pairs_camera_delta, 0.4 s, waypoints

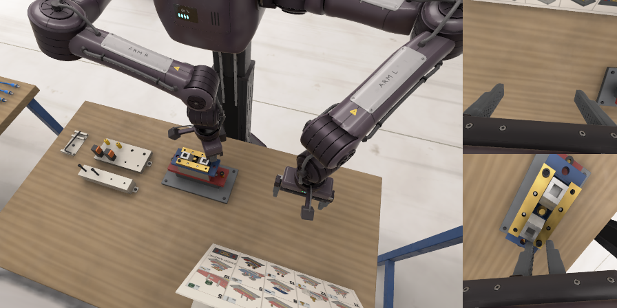R -59 1 814, 2 49 87, -30 -83 48, 19. L 178 119 715, 3 49 87, -95 -25 17, 110. Base. Camera 857, -3 -49 -87

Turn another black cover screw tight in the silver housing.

R: position x=+0 y=-1 z=+0 rotation rx=+0.0 ry=-0.1 rz=-0.2 grip=-4 | L: position x=+0 y=+0 z=-1 rotation rx=-0.1 ry=-0.3 rz=-0.5 | base forward=+0 left=+0 turn_left=+0.1
